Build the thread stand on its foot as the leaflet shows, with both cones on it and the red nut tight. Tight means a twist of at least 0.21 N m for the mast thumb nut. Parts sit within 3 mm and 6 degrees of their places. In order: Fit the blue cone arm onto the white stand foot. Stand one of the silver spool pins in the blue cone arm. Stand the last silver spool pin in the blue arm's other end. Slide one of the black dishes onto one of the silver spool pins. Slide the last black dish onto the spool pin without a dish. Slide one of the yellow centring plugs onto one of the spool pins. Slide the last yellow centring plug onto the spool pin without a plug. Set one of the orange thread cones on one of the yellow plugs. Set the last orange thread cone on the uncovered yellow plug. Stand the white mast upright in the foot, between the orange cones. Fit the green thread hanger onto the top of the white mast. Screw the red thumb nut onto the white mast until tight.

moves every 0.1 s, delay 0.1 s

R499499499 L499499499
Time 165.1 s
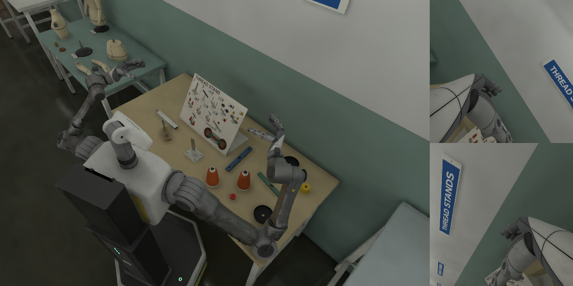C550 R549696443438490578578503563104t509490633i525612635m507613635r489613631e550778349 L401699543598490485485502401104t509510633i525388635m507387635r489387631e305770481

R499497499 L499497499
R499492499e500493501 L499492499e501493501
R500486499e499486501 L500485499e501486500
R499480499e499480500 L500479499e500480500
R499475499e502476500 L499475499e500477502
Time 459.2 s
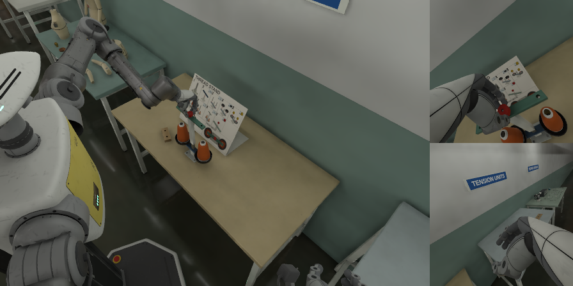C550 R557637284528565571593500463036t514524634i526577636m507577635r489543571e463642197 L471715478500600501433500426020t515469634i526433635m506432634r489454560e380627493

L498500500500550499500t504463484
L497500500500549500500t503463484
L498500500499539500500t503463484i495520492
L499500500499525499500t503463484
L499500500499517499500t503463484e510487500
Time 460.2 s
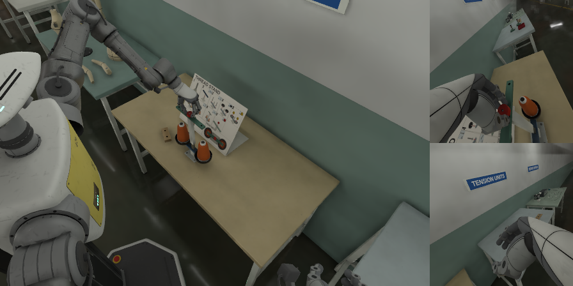C550 R557637284528565571593500463036t514524634i526577636m507577635r489543571e463642197 L470715478501600500406501534020t515469634i526434635m506432634r489454560e380608492

Lt503466486i496519492m500516493
Lt502470489i497518493m499514494
Lt503466486i497519492m499516493
L498500500500501500500t502471490i498516494m499513495
Lt501477493i498513496m500511496e502501500
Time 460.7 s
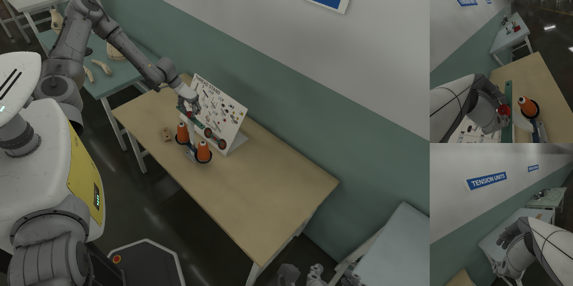C550 R557637284528565571593500463036t514524634i526577636m507577635r489543571e463642197 L470715478501600500407501537021t515469634i526433635m506432635r489454560e384604491

Lt500490498i499506499m500505499
L499500499t500500499i499500500m501500500
Lt500500499i500499500m500499500
Lt500500499
Li500499500m500499500
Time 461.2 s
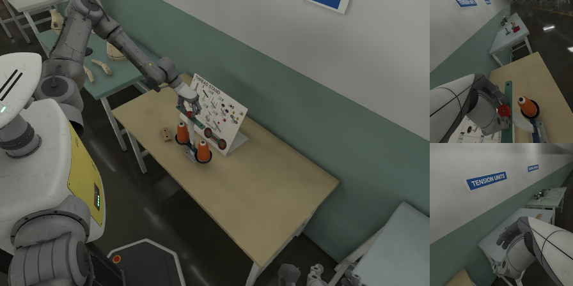C550 R557637284528565571593500463036t514524634i526577636m507577635r489543571e463642197 L470715478501600500407501538025t515472634i526432636m506431635r489454560e384604491

Lt500501500i499498499m500498499
Lt499505500i499492499m500493499r500501502
Lt499508501i499488499m500489500r500501506
Lt499505501i500492500m500493501r500501506
Lt500501500i501497500m500498501r500501506
Lr500501505e499504501
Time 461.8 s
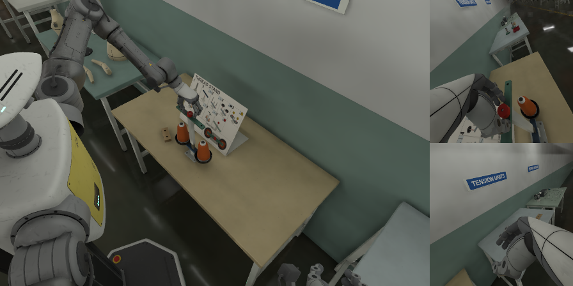C550 R557637284528565571593500463036t514524634i526577636m507577635r489543571e463642197 L470715478501600500407501538040t514478634i525422635m506422635r489455564e384604491

Li500501500r500501504
Lr500501503
hold
L499500500500495500500
L499500499500489500500
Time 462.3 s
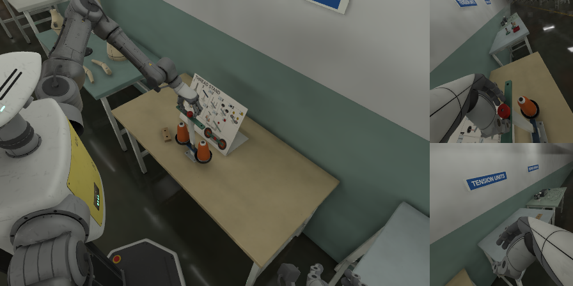C550 R557637284528565571593500463036t514524634i526577636m507577635r489543571e463642197 L470715478501600500407501538039t514477634i525422635m506422635r489457571e383605491

L498499499500486500500
L498499500500485499500
L499499500500485499500e489512501
L499499500500486499500
L500499499500486499500
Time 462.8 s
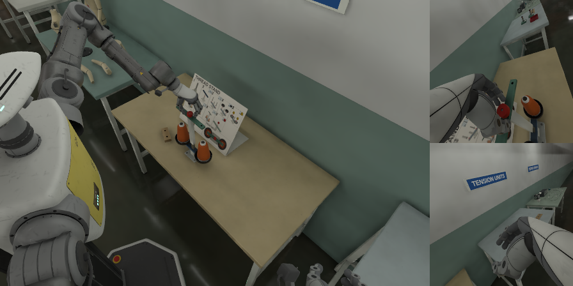C550 R557637284528565571593500463036t514524634i526577636m507577635r489543571e463642197 L470715478500600500401500514039t514477634i525422635m506422635r489457571e375613492

L500500499500484500500
L500500500500471500500
L499500500499454500500
L499499500500444499500e517524503
L500499500500442500500
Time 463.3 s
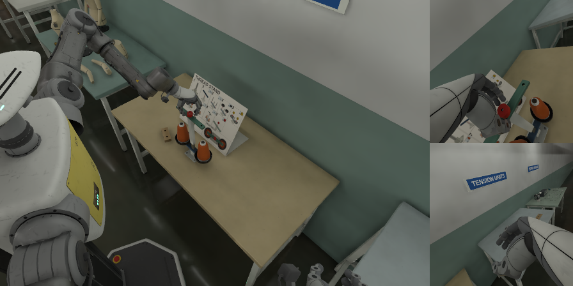C550 R557637284528565571593500463036t514524634i526577636m507577635r489543571e463642197 L471715478500600500403500475039t514477634i525422635m506422635r489457571e373621492

L501499500500442500500
L500500499500442501500
L499500499501442502500e551533497
L498499499501443502500
L498499499501462502500
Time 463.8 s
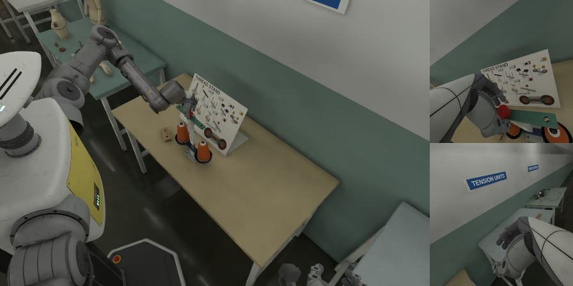C550 R557637284528565571593500463036t514524634i526577636m507577635r489543571e463642197 L471715479502600499488499401039t514477634i525422635m506422635r489457571e391636493

L498499498500485502500
hold
L498499500500500501500
L499500500
hold
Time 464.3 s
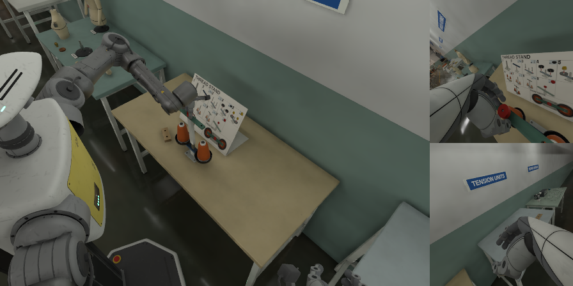C550 R557637284528565571593500463036t514524634i526577636m507577635r489543571e463642197 L471715479501600500523500403039t514477634i525422635m506422635r489457571e399641492

hold
hold
Lt500498500i500501500m500503500
Lt501496500i500504500m500505500
L499499500m500505500
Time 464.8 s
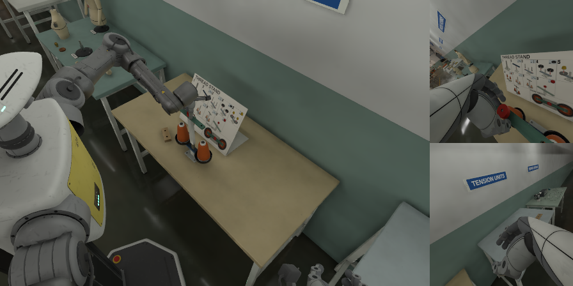C550 R558637284528565571593500463036t514524634i526577636m507577635r489543571e463642197 L471715478500600500522500403039t514477634i525422635m506422635r489457571e400641491

Lt500497500i500504500m500505500
Lt500497500i500504500m500505500
Lm500505500
Lt500497500i500504500m500505500
Lt500501500i500504500m500500499
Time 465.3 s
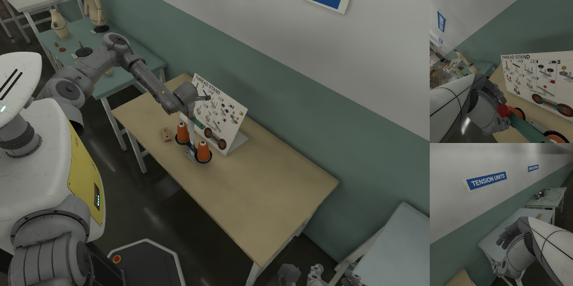C550 R557637284528565571593500463036t514524634i526577636m507577635r489543571e463642197 L471715478501600500522500403027t515472634i525428635m506430636r489457571e400641492

Lm500499499
Li500504500
Li500504500
Lt500497500i500501500m500501500
Lt501485497i499504498m500506498r500500498
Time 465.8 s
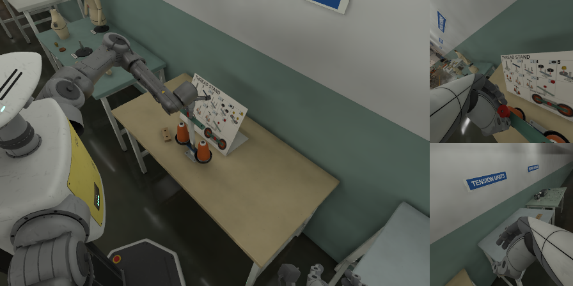C550 R557637284528565571593500463036t514524634i526577636m507577635r489543571e463642197 L471715479501600500522500403027t515474634i525433635m506430635r489457571e400641492

Lt502480495i499506497m500508497r500500497
Lt501481495i499508497m500508497r500500497
L499499500t501479494i499511497m500510496r500500497
Lt502476492i498513496m499512495r500500497
Lt502475492r500500497
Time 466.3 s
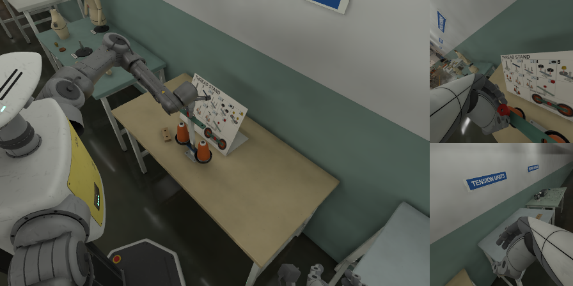C550 R557637284528565571593500463036t514524634i526577636m507577635r489543571e463642197 L471715478500600500522500403022t515470634i526433635m507431635r489457567e400641492

Lt502473490i497515495m499514494r500500497
Lt502472490m500514494r500499497
L499499500500507500500t502471490i498516495r500499497
L499499500500526500500t502471489i498516494m500515494e483486504
L498499500500542500500t502470489r500499498
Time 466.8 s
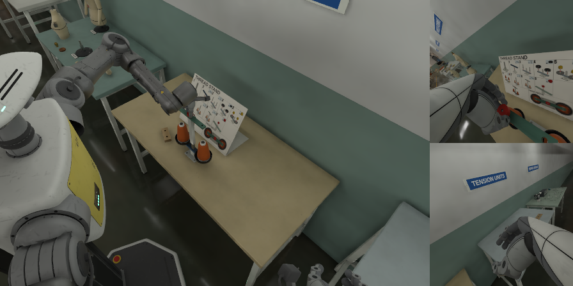C550 R558637284528565571593500463036t514524634i526577636m507577635r489543571e463642197 L471715478500600500513500401021t515470634i526434635m506432634r489456562e399641492

L498499499500548499500t503466486i497517493m500516493
L498499499500549499500t504463485i496519493m500518492r500499499
L498499500500549499500t503463485r500498499
L498499500500549499500t503463485e467471498
L498499499500549499500t504463484i497519492
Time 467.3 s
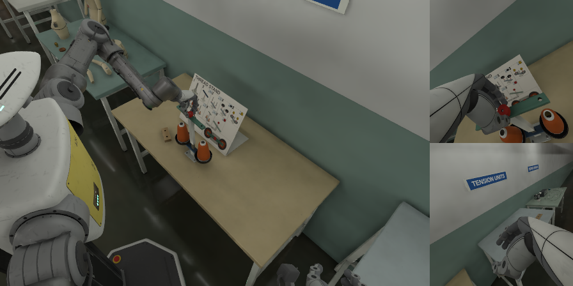C550 R557637284528565571593500463036t514524634i526577636m507577635r489543571e463642197 L471715478500600500431500427021t515470634i525434635m508432635r489454560e381629493

L498499499499549499500t504463484
L497499500499548500500t504463484
L497499501499543500500t504463484
L499499501499531499500t504463484
L499499500500521499500t504463484
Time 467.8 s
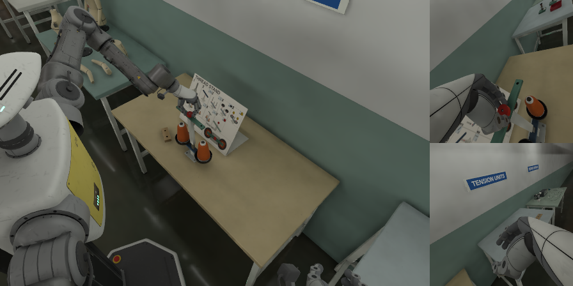C550 R557637284528565571593500463036t514524634i526577636m507577635r489543571e463642197 L471715478500600500400500503021t515470634i526434635m508432635r489453560e373617492

L499499500500516499500t504463484
L499499500500515500500t504463484
L499499499500516500500t504463484
L499499499500514500500t504463484
L499499499500508500500t504463484
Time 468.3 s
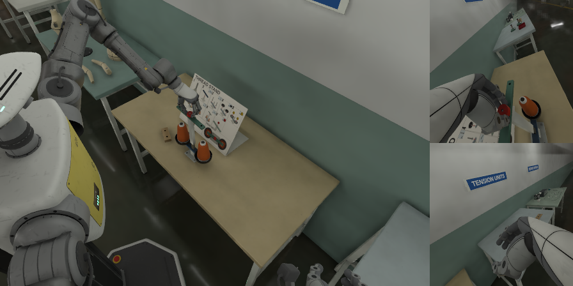C550 R557637284528565571593500463036t514524634i526577636m507577635r489543571e463642197 L471715478501600500406501533021t515469634i526434635m508432635r489453560e379609492

Lt504463484
Lt504463484
Lt504463484
Lt504463484
Lt504463484
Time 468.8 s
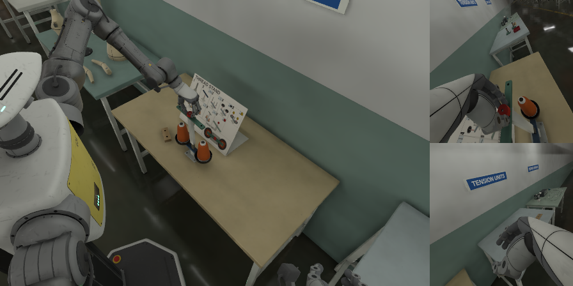C550 R557637284528565571593500463036t514524634i526577636m507577635r489543571e463642197 L471715478501600500407501537021t515469634i526434635m508432635r489453560e383605491

Lt504463484
Lt504463484
Lt504463484m498519491
L499499499t504463484
Lt504463484
Lt504467486i497517493m498517492
Lt501484496i498508498m499508497
Lt500501500i499500500m501500500
Li500499500m501499500
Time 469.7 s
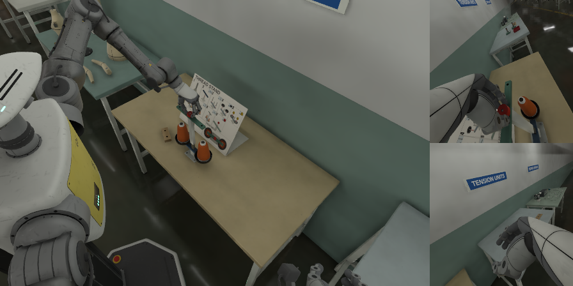C550 R557637284528565571593500463036t514524634i526577636m507577635r489543571e463642197 L471715478501600500407501538022t515470634i526433635m506432635r489453560e383605491

Lm501499500
Lt500499500i500499500m500499500
Lt500501500i500498500m500498500
Lt499504500i500493500m500495500r500501502
Lt499507499i499490499m500491499r500502505
Lt499505500i499492500m500494500r500501506
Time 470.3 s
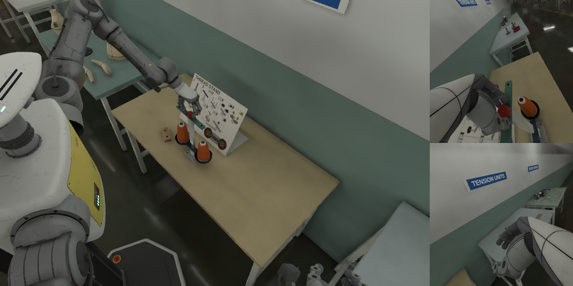C550 R557637284528565571593500463036t514524634i526577636m507577635r489543571e463642197 L471715478501600500407501537031t514474634i526428635m507427635r489454561e383605491

Lt500502500r500501506
Lr500501505
Lt500499500r500502504
Lt500499500r500501503
hold
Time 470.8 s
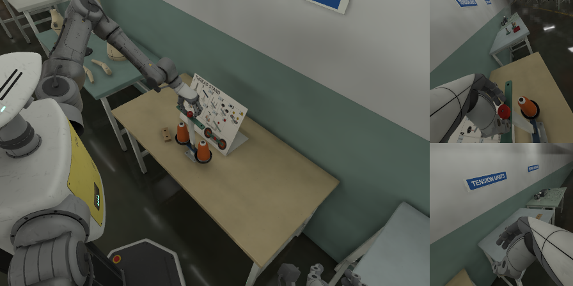C550 R557637284528565571593500463036t514524634i526577636m507577635r489543571e463642197 L471715478501600500407501537040t514477634i525421635m507422635r489456570e383605491

Lr500500501
hold
L499500499500496500500
L499500499500490501500
L498499499500486500500
L498499500500485499500
L499499500500485499500
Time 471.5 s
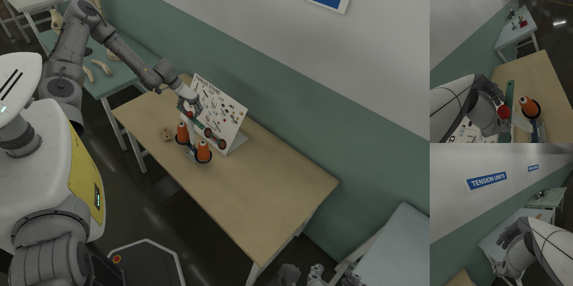C550 R557637284528565571593500463036t514524634i526577636m507577635r489543571e463642197 L471715478499600500403499526040t514477634i525421635m507422635r489456571e378611492

L500499500500485499500
L500500499500479500500e493511501
L500500499500467500500
L500499500500458499500
L500499500500454499500
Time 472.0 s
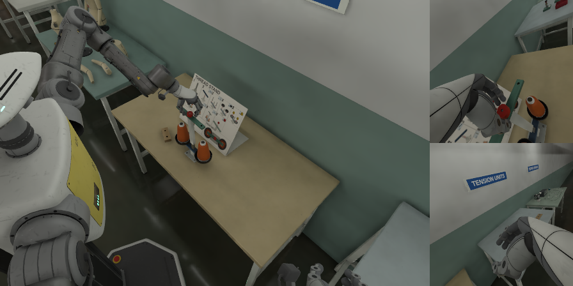C550 R557637284528565571593500463036t514524634i526577636m507577635r489543571e463642197 L471715478499600500401499486040t514477634i525421635m507422635r489456571e373618492

L500499500500462499500
L499499499500480500500
hold
hold
hold
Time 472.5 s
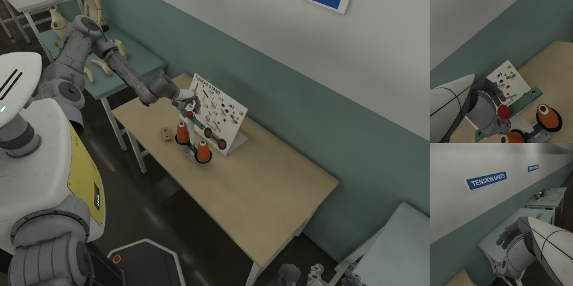C550 R558637284528565571593500463036t514524634i526577636m507577635r489543571e463642197 L471715478501600499421500438040t514477634i525421635m507422635r489456571e376625493

Lt500499500i500502500m499502500
L499500500t501496500i500505500m499505500
Li500505500m500505500
Lt501496500i500505500m500505500
Lt501497500i500505500m500505500
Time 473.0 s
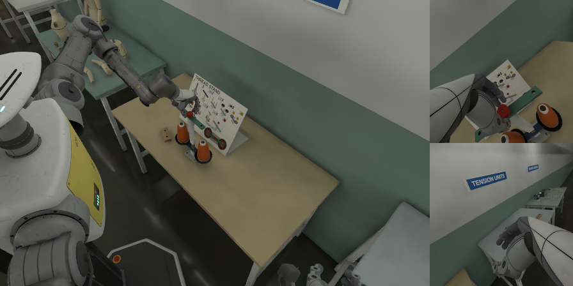C550 R557637284528565571593500463036t514524634i526577636m507577635r489543571e463642197 L471715478500600500421500438032t515474634i525425636m507426635r489456571e376625493

Lt501497500i500505500m500505500
Lt501497500i500505500m500505500
Lt500501500i500505500m500500499
Li500506500
Lt501494499i500503499m500504499
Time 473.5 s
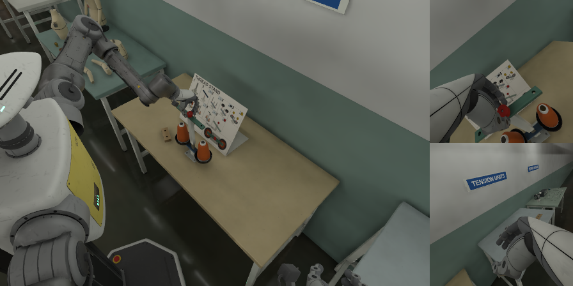C550 R557637284528565571593500463036t514524634i526577636m507577635r489543571e463642197 L471715478500600500421500439025t515472634i526432636m507431636r489456571e376625493

Lt502478495i499508497m500511497r500500498
Lt503473492i498509496m499513496r500500497
Lt503473491i498511496m499513495r500500497
Lt503473490i498513495m499514494r500500497
L498499501t502474491r500500497
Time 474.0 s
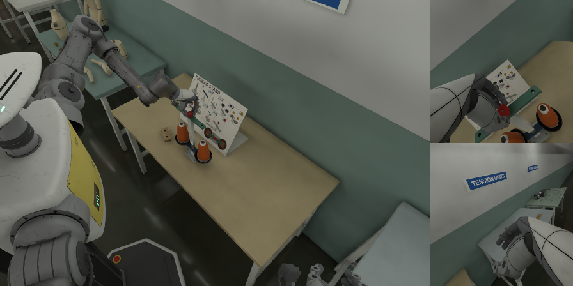C550 R557637284528565571593500463036t514524634i526577636m507577635r489543571e463642197 L471715478500600500421500439021t515470634i526434635m506432635r489456568e376625493

Lt502474491i497513495r500500497
L499499500t502474491r500500497
Lt502473491r500499497
L499499500500502500500t502473491r500499497e502497500
L499499499500519500500t502474491e495488499
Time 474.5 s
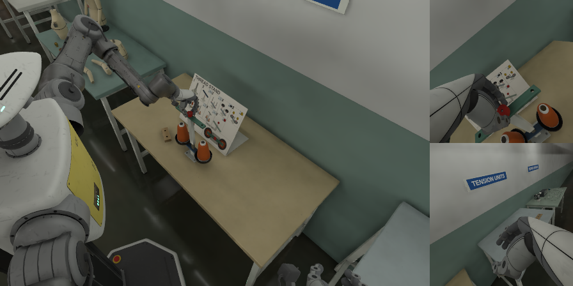C550 R557637284528565571593500463036t514524634i526577636m507577635r489543571e463642197 L471715478500600500421500439021t515470634i525434635m506432635r489456564e376625493

L498500499500539500500t502473491r500499498
L497499500500546500500t503470489i498515495m500516493
L497500500500546500500t503466487i498516494m500517492r500499499
L498500501500537499500t504463484i497518493m500519491r500499499
L499499501499524499500t504463484
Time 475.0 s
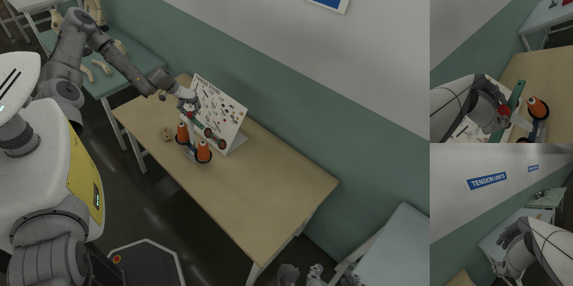C550 R557637284528565571593500463036t514524634i526577636m507577635r489543571e463642197 L470715478499600500400499497021t515470634i526434635m506432635r489454561e373617492

L499499500499516500500t504463484
L499499500500514500500t503463485
L499499499500514500500t503463485e518485499
L499500500501513500500t503463484
L498500500501513500500t503463484
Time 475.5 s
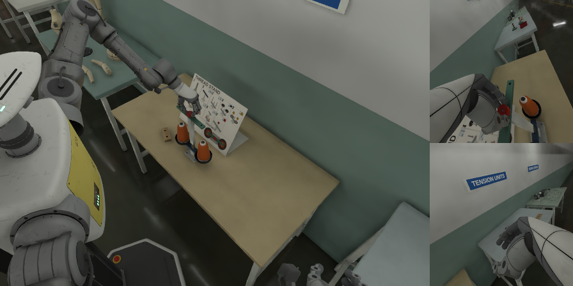C550 R557637284528565571593500463036t514524634i526577636m507577635r489543571e463642197 L471715478501600499405501531021t515470634i525434635m507432635r489454560e379609492

L498500500501515501500t503463484
L499500499500521501500t503463484m498520490e506512503
L498500498500527501500t503463484
L497499499499529501500t503463484
L498499499500535501500t503464485
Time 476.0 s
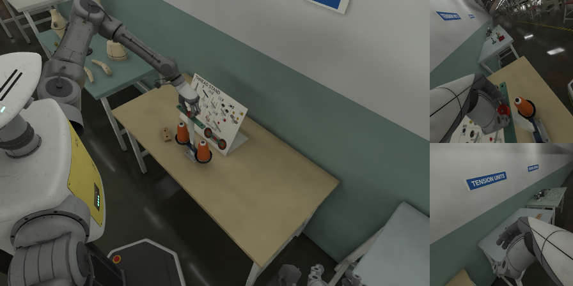C550 R557637284528565571593500463036t514524634i526577636m507577635r489543571e463642197 L470715478501600501421500562020t515469634i525434635m506432635r489454560e384609492

L499499499500544500500t503464485
L500499500500549501500t503464485
L500499500500551501500t503464485e541521499
L499499500500546501500t503464485
L498499500501537501500t503464484
